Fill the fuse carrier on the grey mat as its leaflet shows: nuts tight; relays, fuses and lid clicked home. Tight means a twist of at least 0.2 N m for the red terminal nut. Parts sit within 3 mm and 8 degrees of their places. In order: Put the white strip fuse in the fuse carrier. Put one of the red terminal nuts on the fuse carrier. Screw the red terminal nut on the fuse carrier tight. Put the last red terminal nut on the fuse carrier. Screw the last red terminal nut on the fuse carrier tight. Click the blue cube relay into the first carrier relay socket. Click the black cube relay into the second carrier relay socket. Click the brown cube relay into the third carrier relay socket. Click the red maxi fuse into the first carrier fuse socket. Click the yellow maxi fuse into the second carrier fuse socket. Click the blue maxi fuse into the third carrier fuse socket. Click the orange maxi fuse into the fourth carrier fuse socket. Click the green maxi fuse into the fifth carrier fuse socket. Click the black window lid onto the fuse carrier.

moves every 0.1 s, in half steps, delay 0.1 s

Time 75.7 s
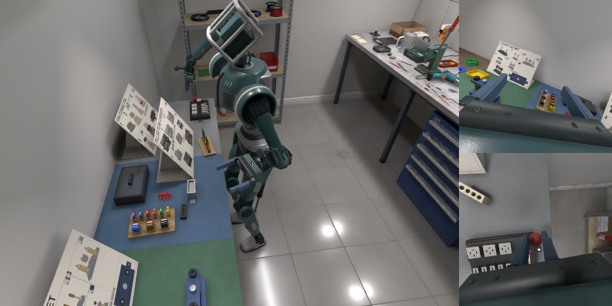C540 R417726687473596506473486595024e485624683 L486680424409507458458494591110e552725501

R602518484474468513500
R588540482474472515500
R560552485482480512500
R530550491490488506500
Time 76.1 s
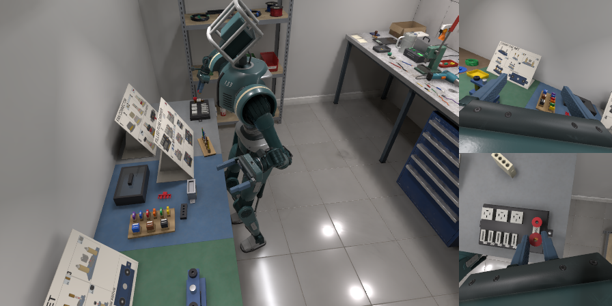C540 R437731684463591482454500589024e511631681 L486680424409507458458494591110e552725501

R510534498
R502514500500498500500
hold
hold
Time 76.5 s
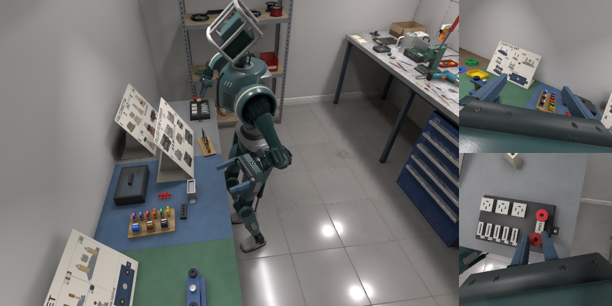C540 R439737683463590478450501587024e515638682 L486680424409507458458494591110e552725501

hold
R500502500
R500506502
R498510502
R498512502
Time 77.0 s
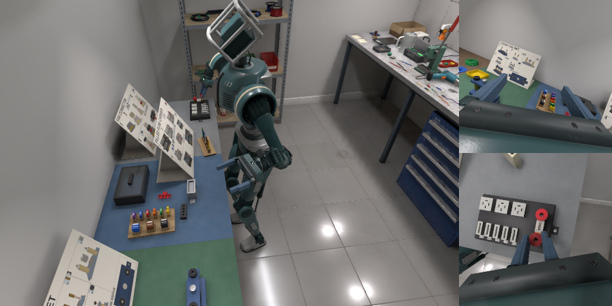C540 R440737683463590478451501587024e515638682 L486680424409507458458494591110e552725501

R498510500
R500510500
R500510500
R500510500
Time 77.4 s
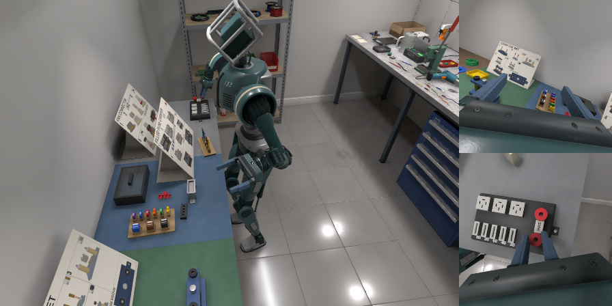C540 R439740683463590478451501587024e514639682 L486680424409507458458494591110e552725501

R500510500
R500500500500500500500
hold
hold
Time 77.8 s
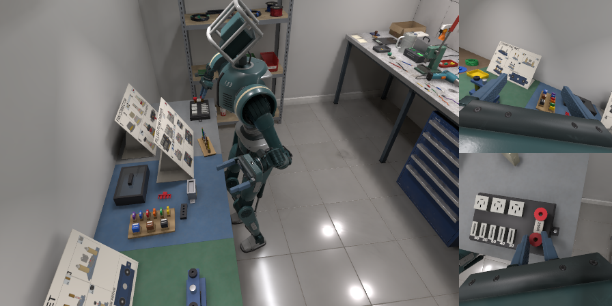C540 R439740683462590478451500587024e513640683 L486680424409507458458494591110e552725501

hold
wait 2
R502500500500500500512
R502500500500500498500
hold
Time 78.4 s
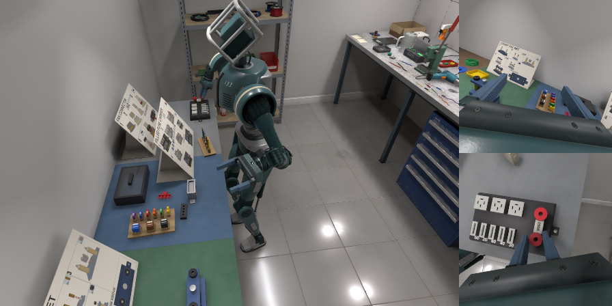C540 R439740683462590478451500587032e514640683 L486680424409507458458494591110e552725501

hold
hold
R500500500502498494500
R500500502506498486500
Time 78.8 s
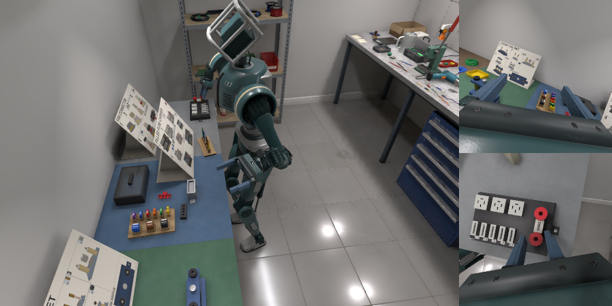C540 R439740683464591478451501587036e513640683 L486680424409507458458494591110e552725501

R500502502513500476500
R500502500519500468500
R502502498521500464500
R502502500521500464500e418470500
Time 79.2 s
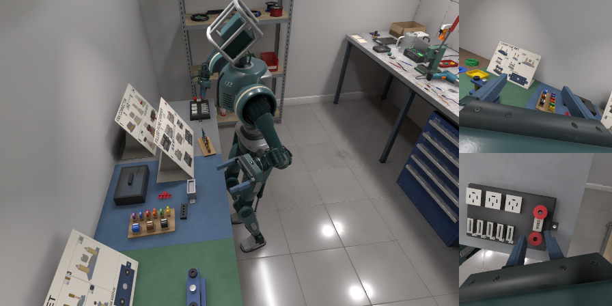C540 R440741683482598488450501587036e500631684 L486680424409507458458494591110e552725501

R502502500517500470500
R500500502513500478500
R500500502506500488500
R500500500
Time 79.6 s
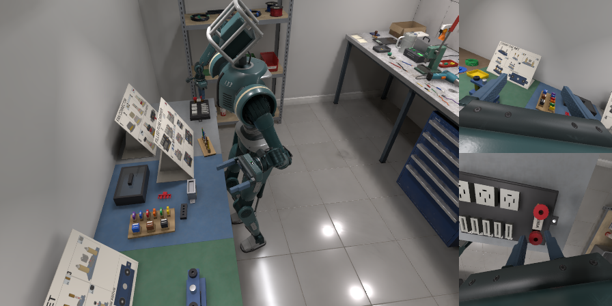C540 R440741684501600499450501587036e487627684 L486680424409507458458494591110e552726501

hold
hold
R500500500502502500500
R500500502502502502482
hold
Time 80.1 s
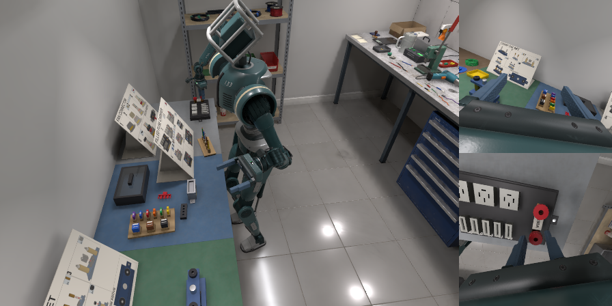C540 R440741684502600500451501587036e486627684 L486680424409507458458494591110e552726501

hold
hold
hold
hold
R498502500500546500500
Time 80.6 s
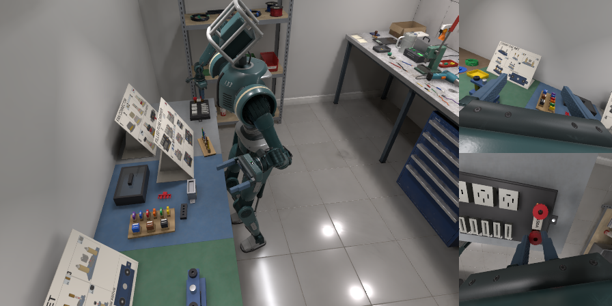C540 R440741684501600500451500587024e486626684 L486680424409507458458494591110e552726501

R498502500500592500500
R498502500500614500500
R500502500500614500500e492496498
R500502500500614500500
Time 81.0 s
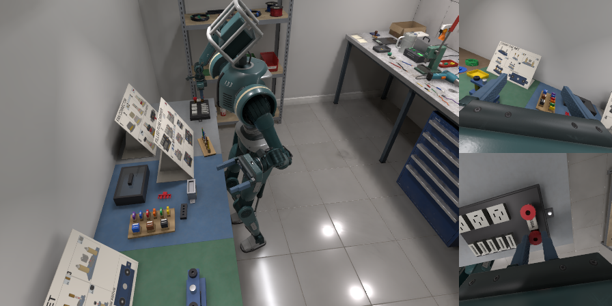C540 R440741684501600500502500600024e484625684 L486680424409507458458494591110e552726501

R498502500500614500500
R498502500500614500500
R498502500500614500500e490494498
R498502500500614502500
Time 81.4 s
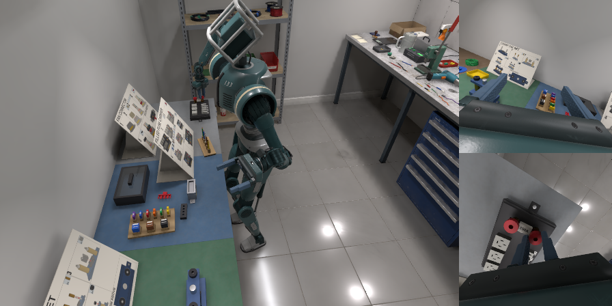C540 R440741684501600500575499566024e481624683 L486680424409507458458494591110e552726501

R498502498500614502500
R498502498500614500500
R498502498500614500500e486494496
R498502498500614502500
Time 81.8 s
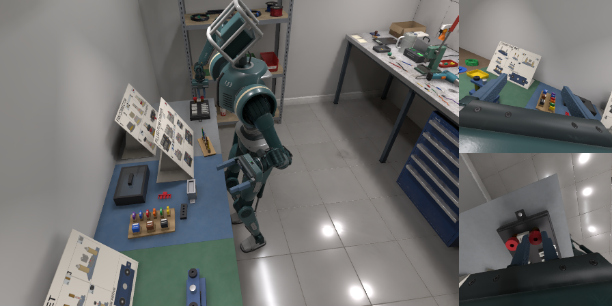C540 R440741684501600500599499490024e478622682 L486680424409507458458494591110e552726501

R498502498500614502500
R496502500500614502500
R496502500500606502500e482492494
R496500500500568502500
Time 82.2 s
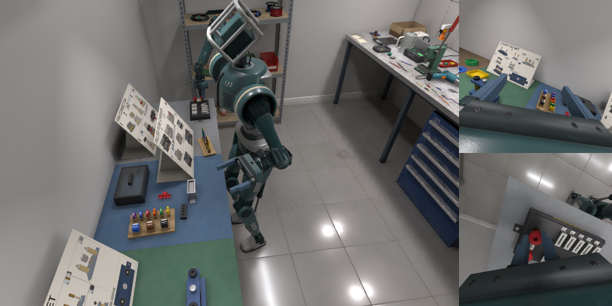C540 R440741684502600500560499420024e475620681 L486680424409507458458494591110e552726501

R496496500500526502500
hold
hold
hold
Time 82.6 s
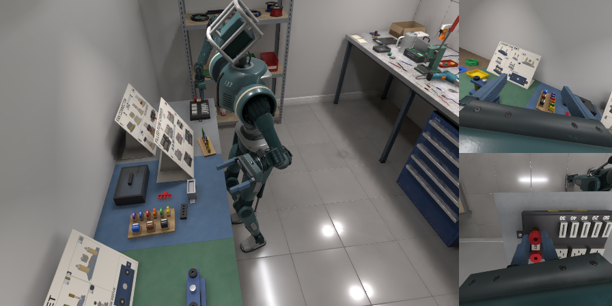C540 R440741684502600500533499406024e474619680 L486680424409507458458494591110e552726501

R496498500500500502510
R496500500500492502509
R500502500500454500500
R502502500500412500500
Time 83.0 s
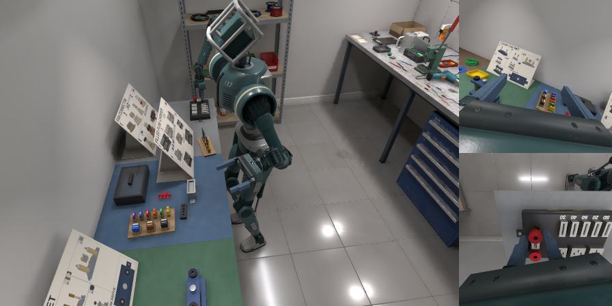C540 R440741684501600500538499408033e474619680 L486680424409507458458494591110e552726501

R500500500500392500500
R500500500500388500500
R500500500502386500500e520512508
R502500500502386500500
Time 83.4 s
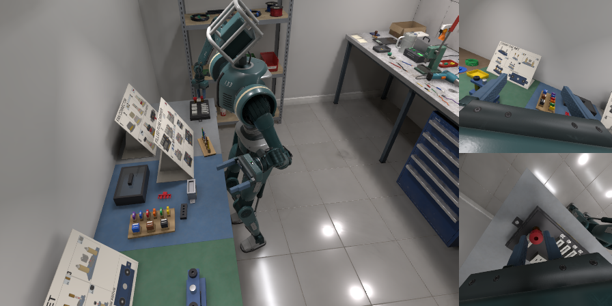C540 R440741684501600500592499461033e477621682 L486680424409507458458494591110e552726501

R502500500500388500500
R500500500500388500500
R498500500500388500500
R500500500500388498500e516512506
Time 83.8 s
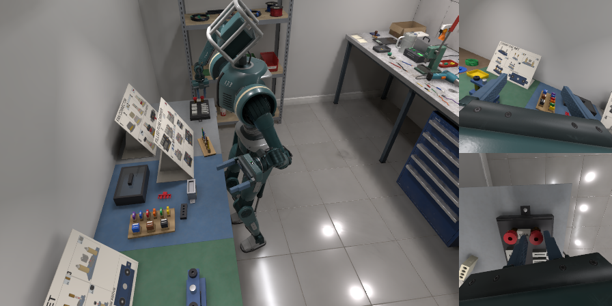C540 R440741684501600500591500541033e480623683 L486680424409507458458494591110e552725501

R502500502500388500500
R500500500500388500500
R500500500500386500500
R500500498500386500500
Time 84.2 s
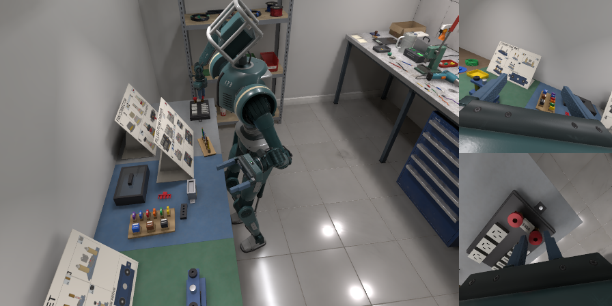C540 R440741684501600500533500594033e483625684 L486680424409507458458494591110e552725501

R500500500500388500500e512510504
R500500500500388500500
R500500500500388500500
R500500500500388500500
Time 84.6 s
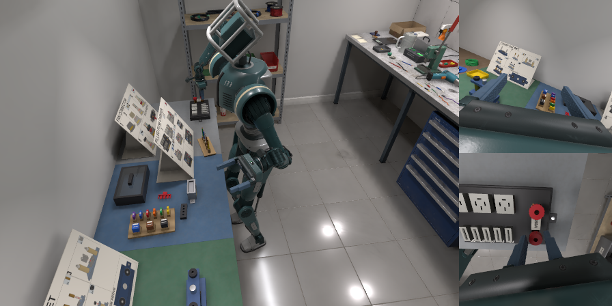C540 R440741684501600500453501588033e485626684 L486680424409507458458494591110e552725501

R500500500500386500500e510508502
R500500502500386500500
R500500500500388500500
R500500500500388500500
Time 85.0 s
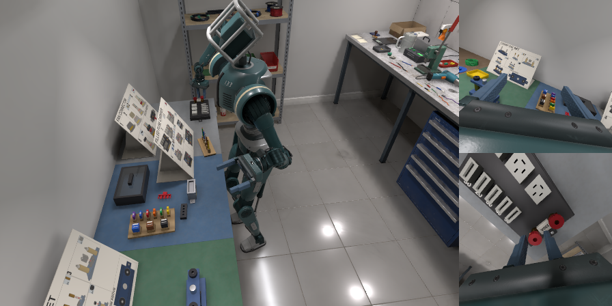C540 R440741684501600500403501526033e487628685 L486680424409507458458494591110e552725501

R500500500500388500500e508508502
R500500500500388500500
R500500500500388500500
R500500500500386500500
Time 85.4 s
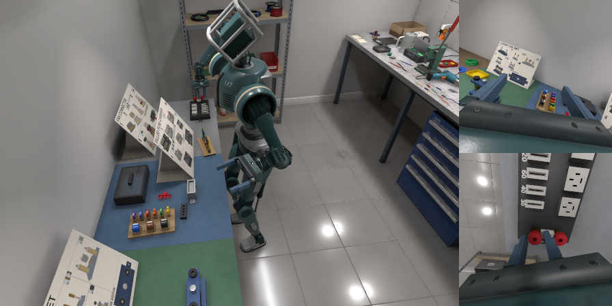C540 R440741684501600500415501448033e488629685 L486680424409507458458494591110e552725501

R500500500500386500500e508508502
R500500500500394500500
R500500500500434500500
R500500500500474500500
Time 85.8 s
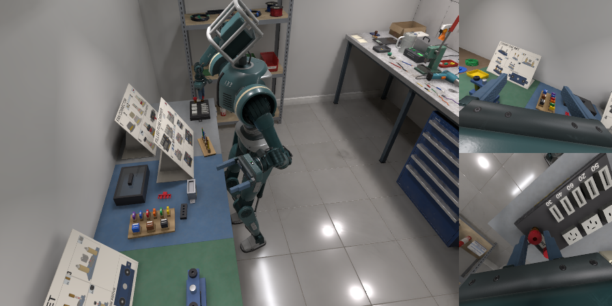C540 R440741684501600500475500403033e489630685 L486680424409507458458494591110e552725501

hold
R502500500500500500485
hold
R500500500
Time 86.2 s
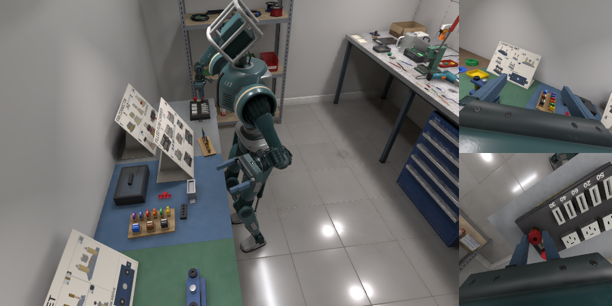C540 R440741684501600500480500402025e489630685 L486680424409507458458494591110e552725501

hold
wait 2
R500500500500546500500
R500500500500592500500
R500500500500612500500e498500500
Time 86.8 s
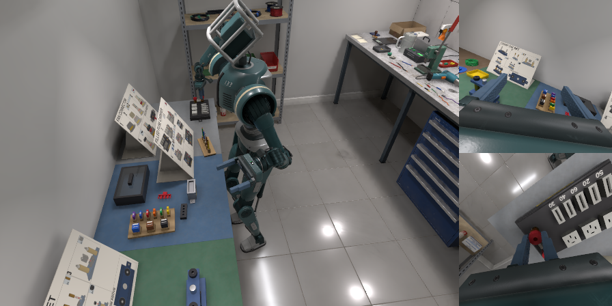C540 R440741684501600500469500405024e489629685 L486680424409507458458494591110e552725501

R500500500500612500500
R500500500500612500500
R500500498500612500500
R498500498500612500500e496500500
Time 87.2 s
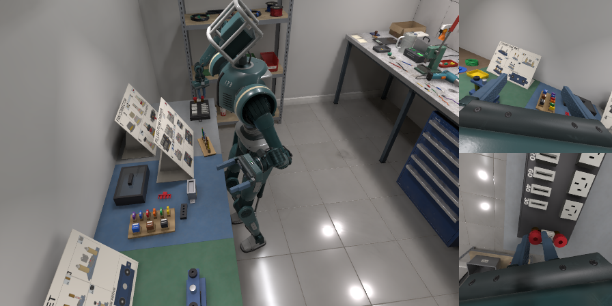C540 R440741684501600500410501457024e488629685 L486680424409507458458494591110e552725501

R498500498500612500500
R498500498500614500500
R498500498500614500500
R498500498500612500500
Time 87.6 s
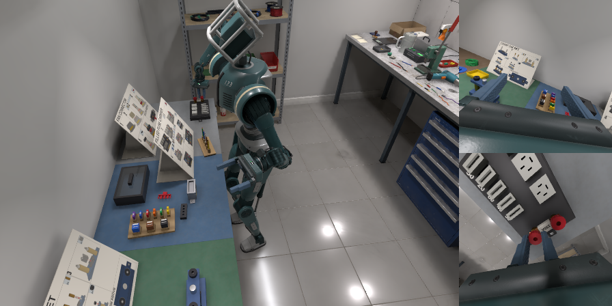C540 R440741684501600500407501537024e487628685 L486680424409507458458494591110e552725501

R498500498498612500500
R498500500498614500500e494496498
R498500500500614500500
R498500500500612500500e496498500
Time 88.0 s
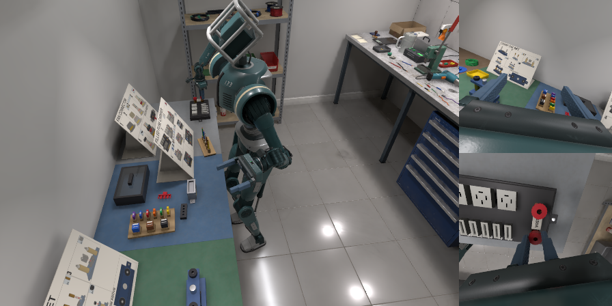C540 R440741684501600500464501593024e485626684 L486680424409507458458494591110e552725501

R498500500500612502500
R498500500500612502500
R498500500500612500500
R498500500500612500500e492496498
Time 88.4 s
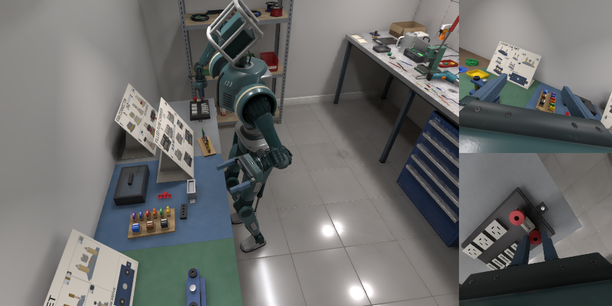C540 R440741684501600500543500590024e483625684 L486680424409507458458494591110e552725501

R498500500500614500500
R498500500500614500500
R498500500500612500500
R498500500500612500500e488494496
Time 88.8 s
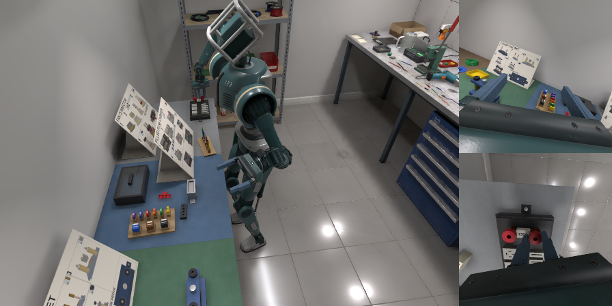C540 R440741684501600500595499530024e481623683 L486680424409507458458494591110e552725501

R498500500500612500500
R498500500500612500500
R498500500500614500500e484490494
R498500500500614500500
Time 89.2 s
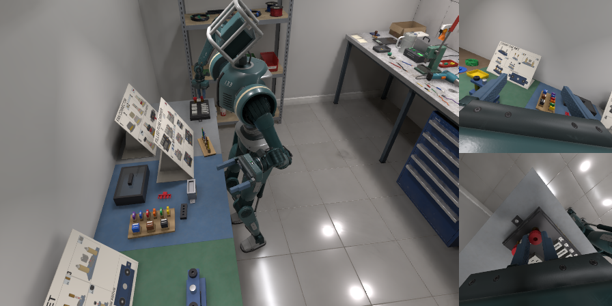C540 R440741684501600500587499451024e477622682 L486680424409507458458494591110e552725501

R498500500500606500510
R498500500500566500509e490494496
R498500500500526500500
hold
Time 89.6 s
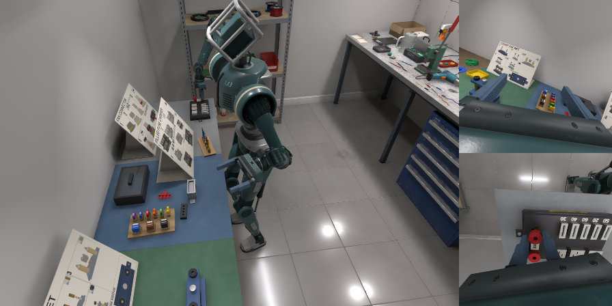C540 R440741684501600500536499407033e474620681 L486680424409507458458494591110e552725501

hold
hold
R500500500500454500500
R500500500500408500500
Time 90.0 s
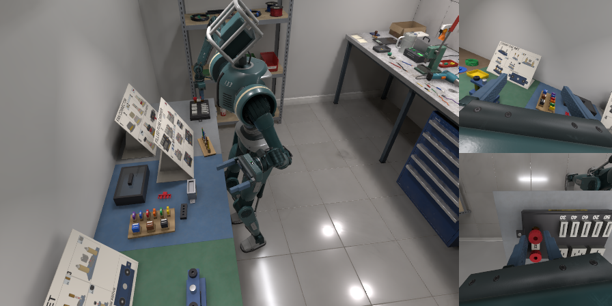C540 R440741684501600500536499407033e474620681 L486680424409507458458494591110e552725501

R502500500500388500500
R500500500500388500500e522512509
R500500500500386500500
R500500500500386500500
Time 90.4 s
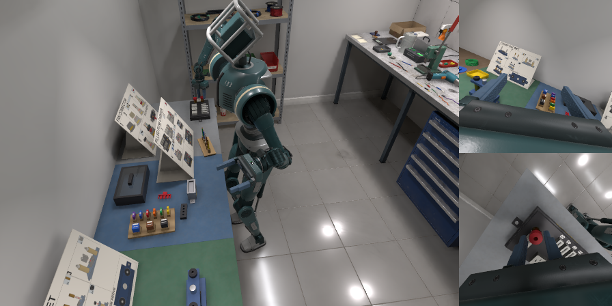C540 R440741684501600500592499461033e478622682 L486680424409507458458494591110e552725501

R502500500500388500500
R500500500500388500500
R500500500500388500500e518512506
R500500500500388500500
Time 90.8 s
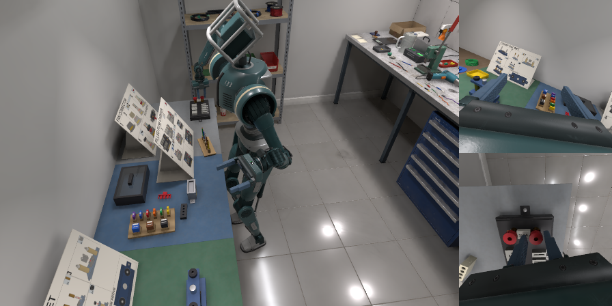C540 R440741684501600500591499541033e480623683 L486680424409507458458494591110e552725501

R500500500500386500500
R500500500500386500500
R500500500500388500500
R500500500500388500500
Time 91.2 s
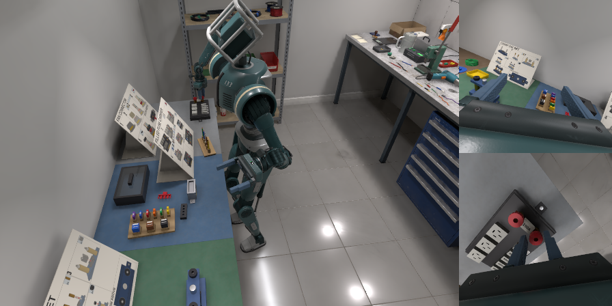C540 R440741684501600500532500595033e483625684 L486680424409507458458494591110e552725501

R500500500500388500500e514510504
R500500500500388500500
R500500500500386500500
R500500500500386500500
